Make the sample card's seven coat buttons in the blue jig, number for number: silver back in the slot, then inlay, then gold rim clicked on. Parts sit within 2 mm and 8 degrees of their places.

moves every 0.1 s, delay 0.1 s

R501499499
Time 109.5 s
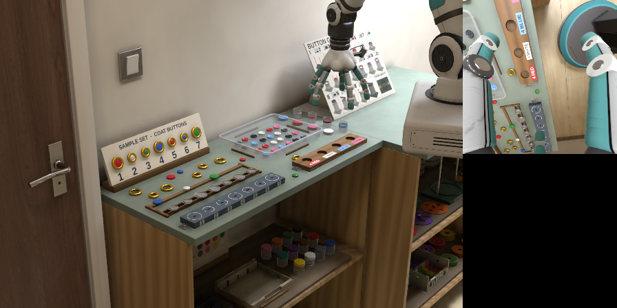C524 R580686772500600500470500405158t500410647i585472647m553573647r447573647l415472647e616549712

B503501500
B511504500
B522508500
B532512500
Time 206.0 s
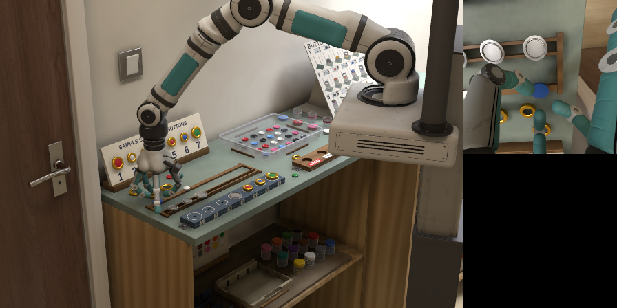C524 R447737706500600500402500521033t500476632i613463629m515521633r485520632l388463630e514598692

hold
hold
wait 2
R501503501
R501507501t500501500m499498500r501499500
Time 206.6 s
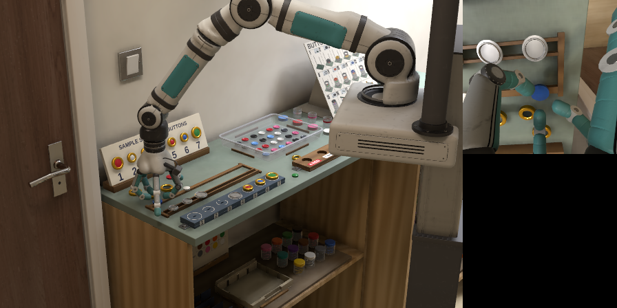C524 R446738706500600500402500521033t500476632i613463629m515521633r485520632l388463630e514599692

R501509501t500501499i499500501m499498499l501500500
R501507500t500501500i500500499m499499500l500500499
Rt500504500m497497500r502497500
Rm497496500r503496500
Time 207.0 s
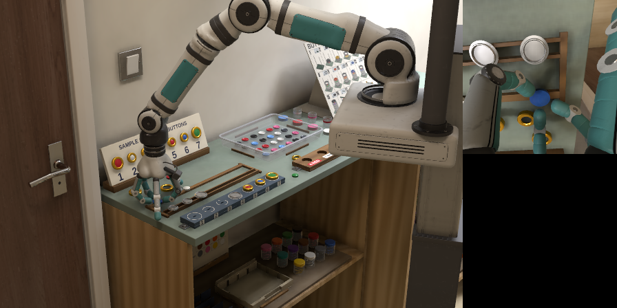C524 R446741707500600500402500521031t500476632i613463629m514519632r486519632l390464632e513602692

R502499501t500504500m497496500
Rt500504500m497496500r503496500
Rt500499500m500499500r500501500
Rt500501499i503499497m499498498r501499499l497499497
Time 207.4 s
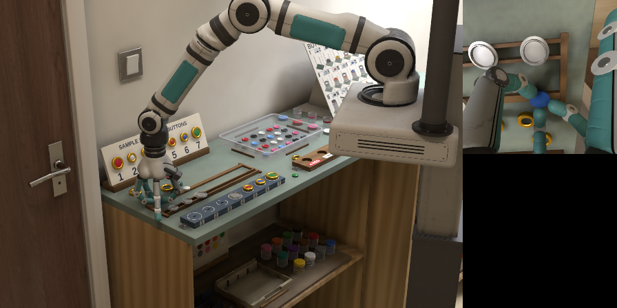C524 R447741707500600500402500521023t500480633i609465633m511516633r488516633l391465633e513602692

Rt500503498i499500500m498497497r502498498l500501500
R501499500t500503498i497501502m498498498l503501502
R501494500i497501503l503501503
R502487501i498501501l502500501
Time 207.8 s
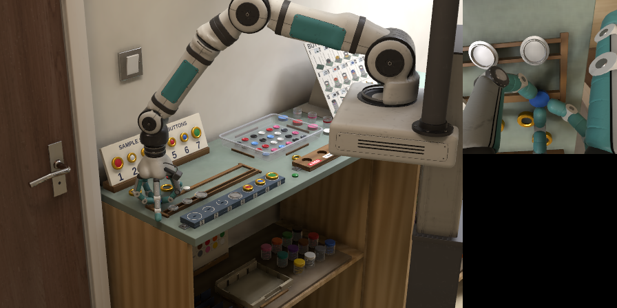C524 R447741707500600500402500521022t500480632i605466636m511515632r489516632l395466636e513602692

R510480501500499500500l501500500
R521477502500498500500i498501501l501500501
R537483503500496500500i494502504r501497498l505502503
R553492505500494500500
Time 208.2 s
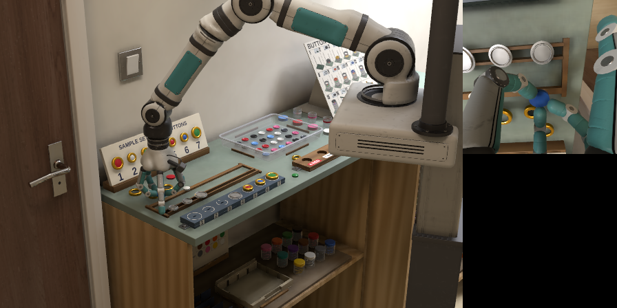C524 R451735707500600500402500519022t500480632i602467638m511515632r489516632l397467638e516594692

R563498506500493500500i494502504l503501502
R567499506500493499500l504501502
R568499505500493499500
R566500505500493499500
